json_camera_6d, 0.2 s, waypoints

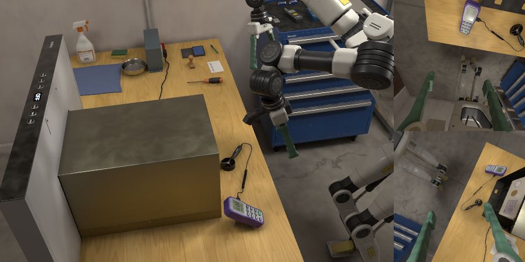R 270 -276 1696, 20 90 39, -75 40 -53, 124. L 295 31 1411, 37 69 62, -14 -62 77, 124. Camera 1338, -6 -77 -63
{"right": {"position": [0.270, -0.276, 1.696], "rotation": [0.635, 0.189, -0.749, -0.747, 0.397, -0.533], "gripper": 0.124}, "left": {"position": [0.295, 0.031, 1.411], "rotation": [-0.918, 0.372, 0.138, -0.135, -0.619, 0.774], "gripper": 0.124}}

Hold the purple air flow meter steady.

{"right": {"position": [0.269, -0.263, 1.707], "rotation": [0.633, 0.188, -0.751, -0.747, 0.403, -0.528], "gripper": 0.124}, "left": {"position": [0.295, 0.045, 1.421], "rotation": [-0.917, 0.374, 0.139, -0.135, -0.618, 0.774], "gripper": 0.124}}
